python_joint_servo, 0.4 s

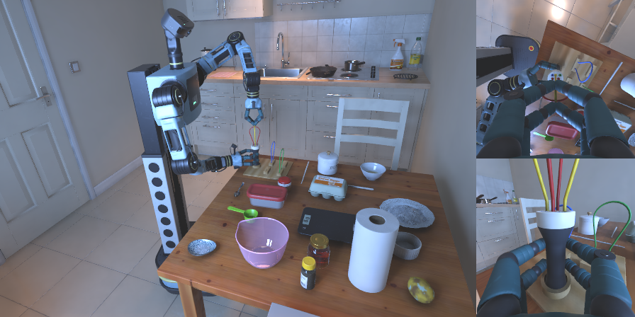R joints 8 13 -82 79 86 58 27, 381 78 70, 92 39 0, 39 -92 0, 21, tips 19 -18 130, 19 19 130, -19 19 130, -19 -19 130. L joints 125 30 -127 120 -70 60 81, 381 96 250, 0 -1 -100, 100 10 0, 0, tips 19 4 128, 19 -7 127, -19 -4 125, -19 4 125. Torso joints 732. Base. Camera 512 -1349 788, -14 88 -45, 99 12 -7
right.servo_j([0.145, 0.231, -1.425, 1.381, 1.495, 1.006, 0.466])
right.gripper.move(0.021)
right.move_thumb(0.019, -0.018, 0.130)
right.move_index(0.019, 0.019, 0.130)
right.move_middle(-0.019, 0.019, 0.130)
right.move_ring(-0.019, -0.019, 0.130)
left.servo_j([2.183, 0.521, -2.223, 2.097, -1.226, 1.055, 1.409])
left.gripper.move(0.000)
left.move_thumb(0.019, 0.004, 0.128)
left.move_index(0.019, -0.007, 0.127)
left.move_middle(-0.019, -0.004, 0.125)
left.move_ring(-0.019, 0.004, 0.125)
torso.move(0.732)
base.move(0.000, 0.000, 0.000)

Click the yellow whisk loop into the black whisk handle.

right.servo_j([0.146, 0.229, -1.426, 1.377, 1.493, 1.007, 0.470])
right.gripper.move(0.006)
right.move_thumb(0.019, 0.010, 0.116)
right.move_index(0.019, -0.026, 0.095)
right.move_middle(-0.019, -0.026, 0.095)
right.move_ring(-0.019, 0.024, 0.101)
left.servo_j([2.182, 0.506, -2.225, 2.091, -1.220, 1.068, 1.423])
left.move_thumb(0.019, 0.006, 0.131)
left.move_index(0.019, -0.011, 0.131)
left.move_middle(-0.019, -0.012, 0.131)
left.move_ring(-0.019, 0.017, 0.131)
